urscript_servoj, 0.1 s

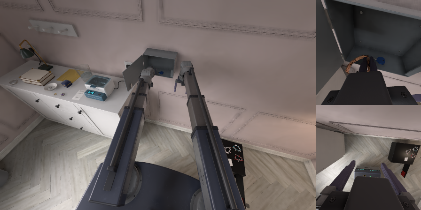R joints -16 151 177 0 -90 16, 749 36 903, 0 0 -100, 0 -100 0, 80. L joints 8 73 72 3 -29 11, 795 275 1024, 87 10 -49, 24 -95 22, 7. Torso joints 652. Camera 34 22 1596, 60 17 -78, 28 -96 0
servoj([-0.2872, 0.151, 0.177, -0.0009, -1.5714, 0.2872]) # right
rq_move(0) # right
servoj([0.1477, 0.073, 0.072, 0.0529, -0.5134, 0.1953]) # left
rq_move(232) # left
set_torso([0.652])

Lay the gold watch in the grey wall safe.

servoj([0.1403, 0.089, 0.088, 0.0394, -0.5132, 0.2096]) # left
rq_move(255) # left
